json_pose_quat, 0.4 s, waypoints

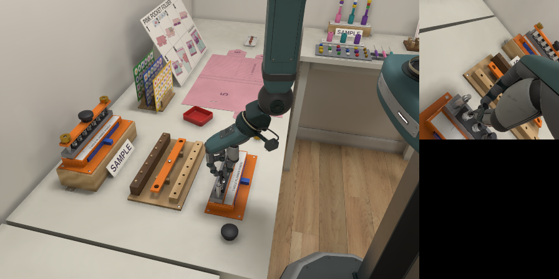R 489 23 904, 0 0 -100, 100 2 0, 2, tips 15 35 124, 16 58 126, 6 45 62. Base. Camera 469 657 1486, 6 -79 -60, -100 -8 0
{"arm": {"position": [0.489, 0.023, 0.904], "rotation": [0.001, -0.701, -0.713, 0.000], "gripper": 0.002, "thumb": [0.015, 0.035, 0.124], "index": [0.016, 0.058, 0.126], "middle": [0.006, 0.045, 0.062]}, "base": [0.000, 0.000, 0.000]}

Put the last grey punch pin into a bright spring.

{"arm": {"position": [0.489, 0.023, 0.883], "gripper": 0.000, "thumb": [0.016, 0.045, 0.121], "index": [0.018, 0.047, 0.122]}}
